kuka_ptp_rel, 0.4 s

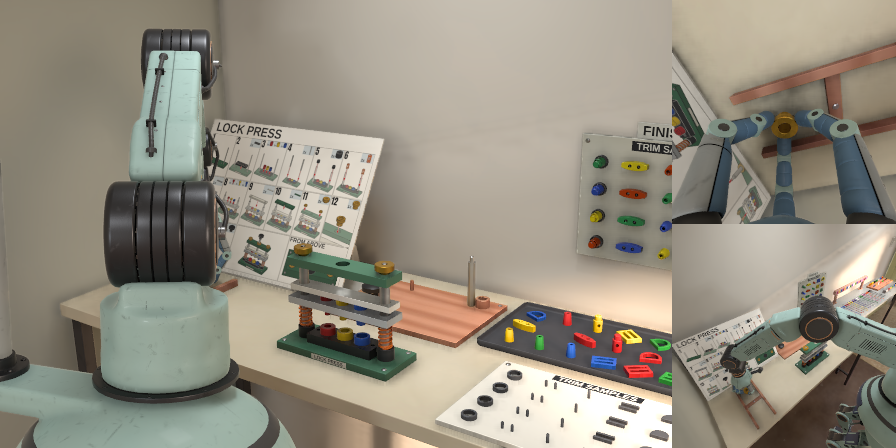R joints -26 55 67 -4 52 -87, 550 284 25, -1 0 -100, -44 90 0, 28, tips 0 -21 147, 20 12 147, -18 11 148. Torso joints 288. Base. Camera -826 -505 610, 89 33 -30, 34 -94 -3

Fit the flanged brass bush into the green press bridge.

PTP_REL {A1 -0.01, A2 -0.28, A3 0.14, A4 0.01, A5 0.12, A6 0.00}
GRIP(10.5)
SET_thumb({thumb_x 0.0, thumb_y 9.6, thumb_z -5.7})
SET_index({index_x -13.7, index_y -7.2, index_z -9.0})
SET_middle({middle_x 13.8, middle_y -8.4, middle_z -9.1})
